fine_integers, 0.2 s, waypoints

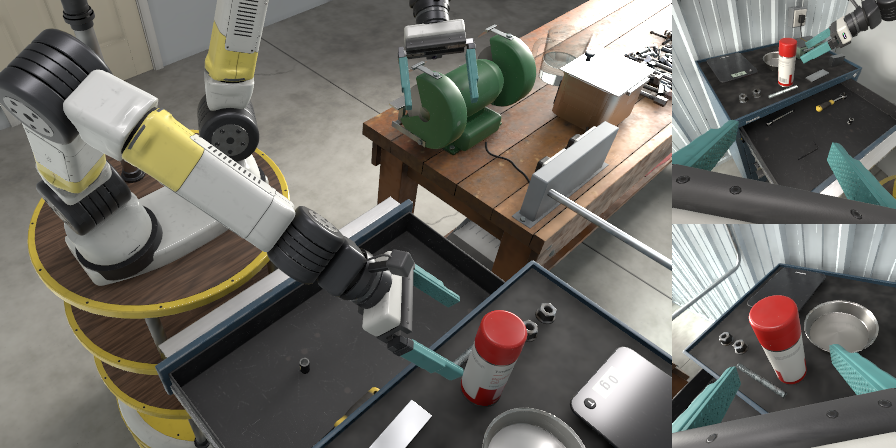R 725 110 258, 57 52 -63, 67 -74 0, 110. L 405 435 348, 67 -49 -55, -66 -74 -14, 110. Camera 946 -303 947, -52 46 -73, 66 75 0
72459,10954,25835,-24124,-9343,-11431,11000,40500,43458,34757,23853,-10141,13567,11000

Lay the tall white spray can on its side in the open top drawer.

73009,11336,25322,-24124,-9301,-11510,11000,40507,43452,34758,23849,-10159,13571,11000
